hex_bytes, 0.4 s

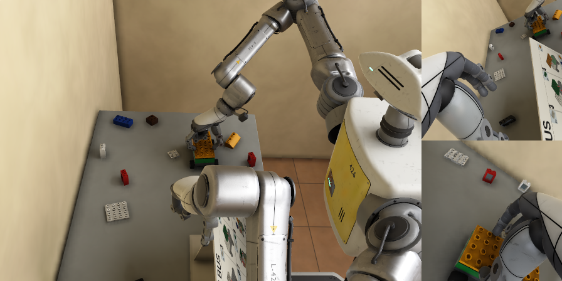R 34 1011 1102, 0 99 -12, -99 -1 -12, 34, tips 14 16 125, 16 84 126, 7 49 68, -11 47 60. L 12 706 558, 0 100 0, 48 0 -88, 67, tips 12 -9 134, 25 -92 136, 7 -92 135, -11 -43 71. Base. Camera 1076, 4 66 75, 100 -6 0

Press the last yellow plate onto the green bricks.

800800800800800800D038007DD80480180F80D8008008008008008008008008008008008005B1800800800800800800800800800800800800800800800
